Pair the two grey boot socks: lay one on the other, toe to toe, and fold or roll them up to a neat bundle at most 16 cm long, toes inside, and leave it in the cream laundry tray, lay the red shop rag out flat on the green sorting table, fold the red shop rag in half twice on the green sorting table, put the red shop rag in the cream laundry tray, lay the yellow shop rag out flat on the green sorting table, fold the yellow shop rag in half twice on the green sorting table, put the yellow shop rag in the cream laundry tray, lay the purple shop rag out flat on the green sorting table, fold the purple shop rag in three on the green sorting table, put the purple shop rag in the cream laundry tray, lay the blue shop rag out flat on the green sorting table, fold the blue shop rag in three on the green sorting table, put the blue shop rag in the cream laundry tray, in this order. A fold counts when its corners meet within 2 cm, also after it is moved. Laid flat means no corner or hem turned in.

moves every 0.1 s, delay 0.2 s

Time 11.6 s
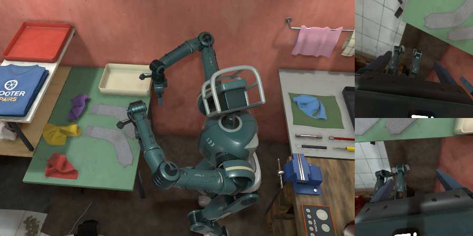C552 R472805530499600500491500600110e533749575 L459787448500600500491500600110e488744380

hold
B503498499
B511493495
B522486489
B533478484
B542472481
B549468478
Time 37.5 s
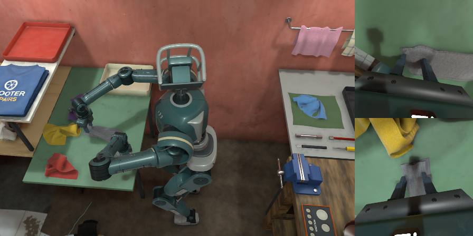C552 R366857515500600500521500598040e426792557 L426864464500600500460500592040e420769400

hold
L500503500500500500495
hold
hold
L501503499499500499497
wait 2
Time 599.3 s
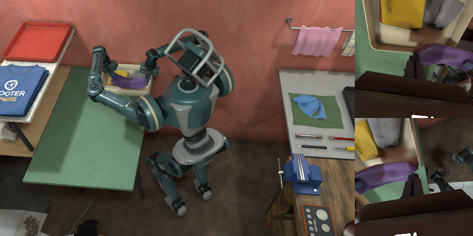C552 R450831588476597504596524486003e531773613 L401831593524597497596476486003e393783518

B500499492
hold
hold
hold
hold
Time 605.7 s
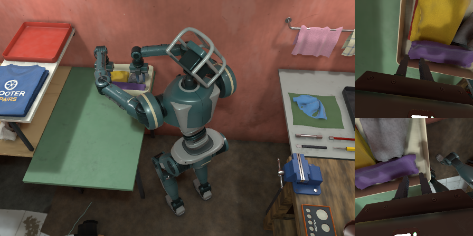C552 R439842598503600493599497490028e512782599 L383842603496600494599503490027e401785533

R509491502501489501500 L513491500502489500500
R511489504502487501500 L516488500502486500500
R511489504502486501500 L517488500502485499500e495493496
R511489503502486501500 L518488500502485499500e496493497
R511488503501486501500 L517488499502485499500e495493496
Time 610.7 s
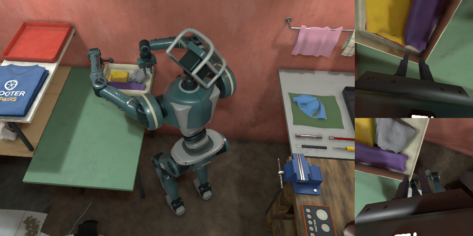C552 R451830602500600500592500540028e525774607 L376842601500600500506500400027e397784529

hold
R506497500 L504493496500493500500
R512493500 L509486492500486500500
R515491499 L512482490500483500500
R517492499 L513483490500483500500
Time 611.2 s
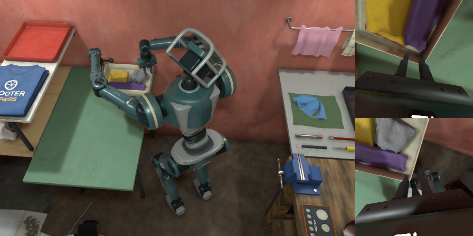C552 R451830602500600500592500540028e526774607 L377842600500600500510500400027e396784527

R519492499 L513484490500482499500
R520492499500499500500 L513485489500482499500
R521492499 L513485489499483500500
R522492499e521492505 L513486489499483500500
R524492499 L514487488500483500500
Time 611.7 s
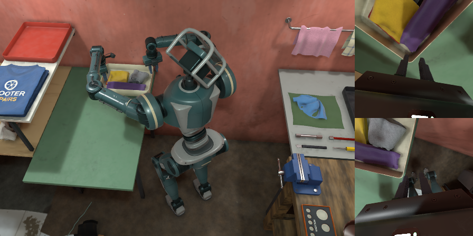C552 R461825601500600500591500540028e535772611 L384833595500600501541500409027e391781520

R525492499 L514488487500483500500
R526492499 L514489487500483500500
R526492499 L514489487500483500500
R528493498500502500500 L515489486500483499500
R531493498 L516490486500483499500
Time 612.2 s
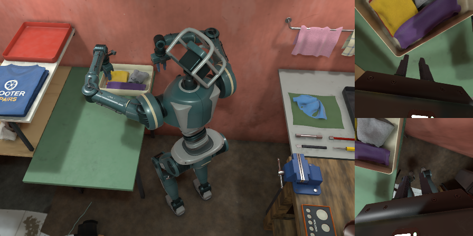C552 R473821601500600500591500541028e547769613 L391826588499600500567501426027e388778513

R534493498500502499500 L515492486499483500500
R536492498499503499500 L515492486499483500500
R537492498499503500500 L516492484500482500500
R539493498500502500500 L517492483500482500500
R541493498500502500500e540496491 L517492483500483500500
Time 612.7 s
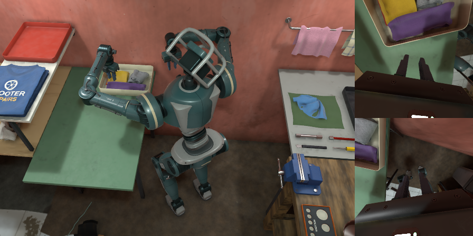C552 R490817600500600500593500537028e563768614 L399821581500600500587500450027e386777508

R541493498500503499504 L518492483500483500500
R541493498500503499500 L518491482500483500500
R541493498500503500505 L519490482500483499500
R542493499500503500500 L520489481500483499500e498492490
R543493500500503499503 L522489479500483500500
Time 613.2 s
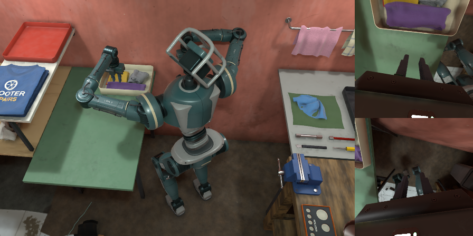C552 R512813599500600500594500533032e585768610 L409817572499600500598501481027e384776502

R544493501499503499500 L523489478499483500500
R545494502499503499503 L523488478499483499500
R546494503500504500500 L524487477500483499500
R544494502500503500500 L523488478500484500500
R528496501500502499500 L515493486500490500500
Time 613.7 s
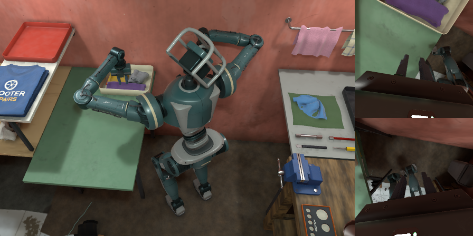C552 R535809600500600500596500528040e608772598 L421811561500600500599500512027e384772497

R510499501 L505498495
R500500501
hold
hold
B500498495
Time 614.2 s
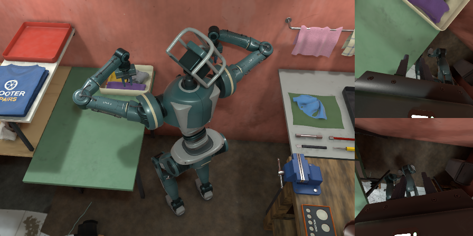C552 R548807601500600500597500524040e618775588 L427808554500600500596500527027e383771495

B500495486
B499491476
B499488466
B499485457
B498482448
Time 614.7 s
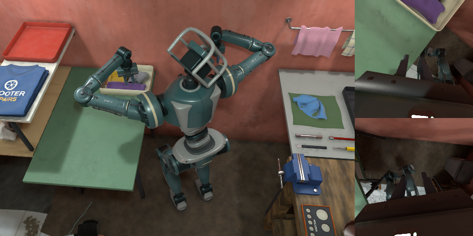C552 R553807600500600500598500521040e623775586 L431808559500600500597500523027e385771501

B497479441
B497476434
B497474428
B497473423
B497472421
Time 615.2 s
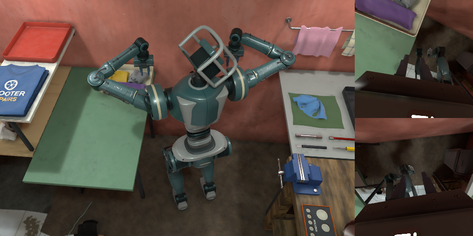C552 R582807594500600500600500501040e647775566 L454808577500600500600500503027e398771530

B497472419
B496471418
B496471419
B496472421
B497474424
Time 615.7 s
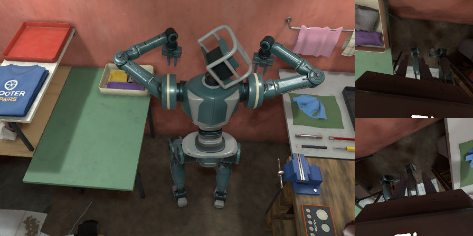C552 R621808576500600500596500472040e675775529 L494808597500600500597500474027e426771568

B497475428
B497476434
B498479440
B498482448
B499485456
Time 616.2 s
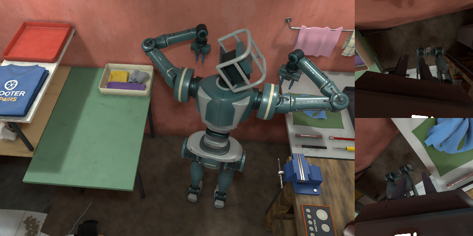C552 R652808548500600500585500447040e691775489 L535808603500600500586500449027e462771594

B499488466
B499491475
B500495486
hold
hold
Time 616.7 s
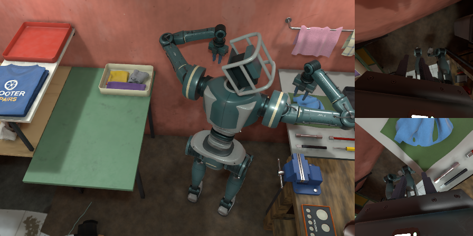C552 R665808529500600500575500434040e695775465 L558808602500600500577500436027e484771604

hold
hold
hold
hold
R514505511500502500497
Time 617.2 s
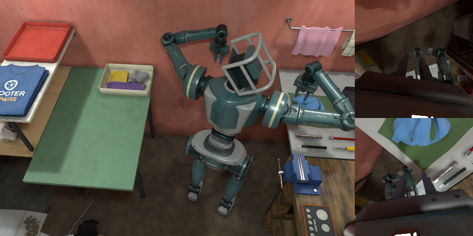C552 R665807529500600500575500434040e695775464 L559807602500600500576500436027e486771605

R529509521500504500500
R536512526500505500500
R536512526500505500500
R536512526500505500500
R537511526501505500496
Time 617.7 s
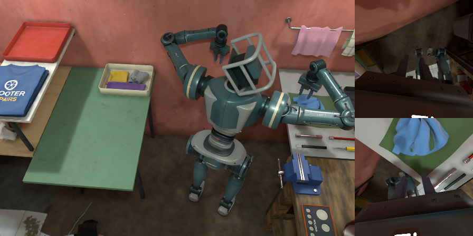C552 R675811536500600500572500430037e696775467 L559808602500600500576500436027e486771605

R537511526501505500500
R536512526501505500500
R536512526500505499500e502498522
R536512526500505499497e501496523
R536510527501505499500e501499527
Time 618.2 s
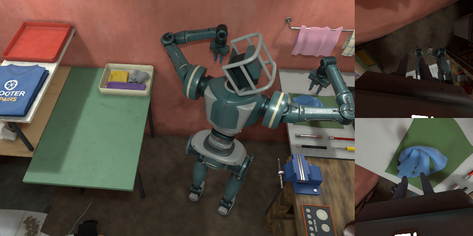C552 R694817550499600500565500424033e697776477 L559808602500600500576500436027e486771605

R534510525501505500500e500502526
R521507516
hold
R501499501
hold
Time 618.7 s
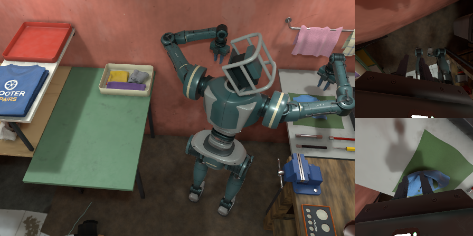C552 R710823562499600500558500419030e697776489 L559808602500600500576500436027e486771605

R500500500500499500500
R500501500500494502500
R499502499501487503500
R499503498501484504500
R498503498500484505500
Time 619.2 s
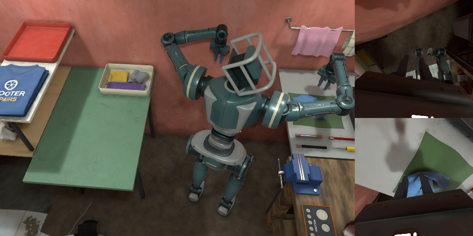C552 R711823562498600500561501421030e697776489 L559808602500600500576500436027e486771605

R498503499500484505500
R498503499501484505500
R499503498501484505500
R499503498500484504500
R499503499500484504500
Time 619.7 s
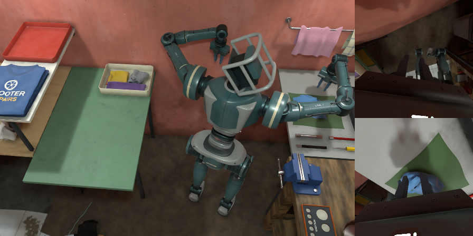C552 R710824561490600500581508443030e697777489 L559808602500600500576500436027e486771605

R499503499500484505500
R499503498501484505500
R498503498501484504500
R498503498500484504500e499498504
R499504499500484505500
